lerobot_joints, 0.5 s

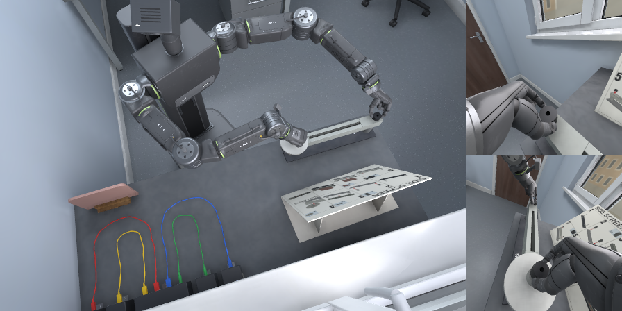R joints 87 1 -80 75 72 -62 39, 534 182 154, -14 15 -98, 77 64 -1, 16, tips 13 19 104, 13 56 105, 6 38 53, -9 35 47, -18 35 43. L joints 99 63 -109 63 85 -36 64, 664 509 130, 38 -36 -85, -69 -72 0, 16, tips 13 -19 104, 12 -56 105, 6 -38 53, -8 -36 47, -18 -35 43. Torso joints 597. Base. Camera 784 -252 1135, -33 19 -92, 62 78 -6
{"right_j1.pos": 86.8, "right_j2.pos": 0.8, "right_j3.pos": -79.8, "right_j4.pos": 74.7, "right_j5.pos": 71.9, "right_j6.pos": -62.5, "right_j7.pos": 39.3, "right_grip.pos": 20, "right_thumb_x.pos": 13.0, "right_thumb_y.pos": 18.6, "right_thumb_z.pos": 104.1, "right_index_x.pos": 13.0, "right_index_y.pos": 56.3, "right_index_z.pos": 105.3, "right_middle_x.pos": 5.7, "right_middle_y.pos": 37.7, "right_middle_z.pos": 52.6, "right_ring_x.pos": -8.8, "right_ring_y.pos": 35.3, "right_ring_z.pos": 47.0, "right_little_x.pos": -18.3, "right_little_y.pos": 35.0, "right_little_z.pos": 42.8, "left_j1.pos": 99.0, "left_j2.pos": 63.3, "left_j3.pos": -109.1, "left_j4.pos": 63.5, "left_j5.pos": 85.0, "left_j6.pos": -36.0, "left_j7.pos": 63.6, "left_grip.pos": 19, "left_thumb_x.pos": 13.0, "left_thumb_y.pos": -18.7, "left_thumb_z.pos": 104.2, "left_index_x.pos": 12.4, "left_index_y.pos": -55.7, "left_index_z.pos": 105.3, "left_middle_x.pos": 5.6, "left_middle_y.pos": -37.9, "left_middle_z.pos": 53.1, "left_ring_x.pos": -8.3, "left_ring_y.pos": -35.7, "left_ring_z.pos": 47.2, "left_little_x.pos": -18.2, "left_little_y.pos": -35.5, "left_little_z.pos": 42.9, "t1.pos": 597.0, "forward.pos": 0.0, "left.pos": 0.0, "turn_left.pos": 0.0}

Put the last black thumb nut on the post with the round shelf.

{"right_j1.pos": 86.8, "right_j2.pos": 0.9, "right_j3.pos": -79.8, "right_j4.pos": 74.6, "right_j5.pos": 72.0, "right_j6.pos": -62.6, "right_j7.pos": 39.2, "right_grip.pos": 25, "right_thumb_x.pos": 12.9, "right_thumb_y.pos": 15.3, "right_thumb_z.pos": 104.4, "right_index_x.pos": 13.0, "right_index_y.pos": 59.9, "right_index_z.pos": 105.8, "right_middle_x.pos": 5.7, "right_middle_y.pos": 37.3, "right_middle_z.pos": 53.2, "right_ring_x.pos": -9.0, "right_ring_y.pos": 35.5, "right_ring_z.pos": 46.8, "right_little_x.pos": -18.0, "right_little_y.pos": 35.1, "right_little_z.pos": 42.7, "left_j1.pos": 98.8, "left_j2.pos": 63.4, "left_j3.pos": -109.1, "left_j4.pos": 63.7, "left_j5.pos": 84.6, "left_j6.pos": -35.5, "left_j7.pos": 64.0, "left_grip.pos": 25, "left_thumb_x.pos": 12.9, "left_thumb_y.pos": -15.0, "left_thumb_z.pos": 104.4, "left_index_x.pos": 12.4, "left_index_y.pos": -59.2, "left_index_z.pos": 105.6, "left_middle_x.pos": 5.5, "left_middle_y.pos": -37.4, "left_middle_z.pos": 53.3, "left_ring_x.pos": -8.5, "left_ring_y.pos": -35.0, "left_ring_z.pos": 46.8, "left_little_x.pos": -17.8, "left_little_y.pos": -35.0, "left_little_z.pos": 42.9, "t1.pos": 597.0, "forward.pos": -0.1, "left.pos": 0.3, "turn_left.pos": 0.0}
